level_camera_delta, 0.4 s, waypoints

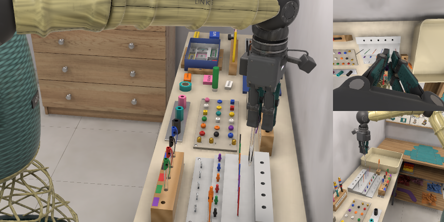R 188 489 773, 2 100 0, -44 0 -90, 9. Camera 744, 0 52 85, 100 0 0

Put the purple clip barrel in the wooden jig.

R354516480500475501491
